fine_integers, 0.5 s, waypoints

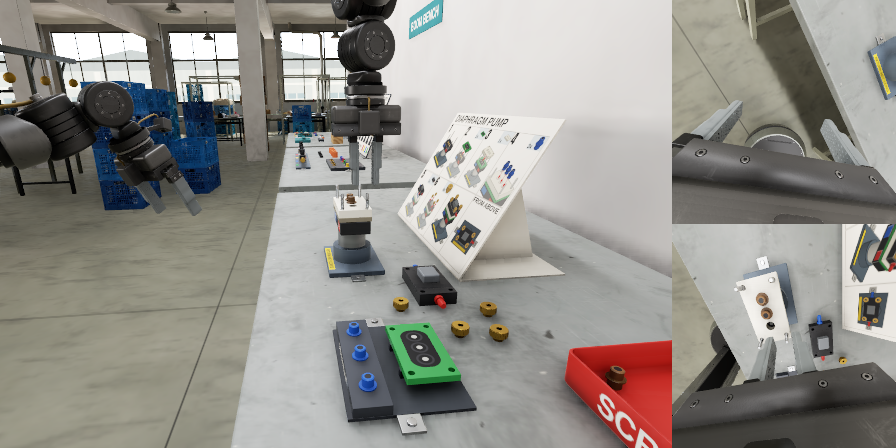R 587 -167 170, 0 0 -100, 64 -77 0, 24. L 427 158 111, 40 -11 -91, -3 -99 11, 110. Base. Camera -7 -512 298, 79 54 -29, 56 -83 -2
58732,-16738,17011,29530,10676,-27,2393,42654,15773,11100,29594,-37,6269,11000,0,0,0

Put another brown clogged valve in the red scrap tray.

59907,-13159,13813,29534,10692,46,2393,42645,15736,11123,29589,-41,6263,11000,-26,-2,0
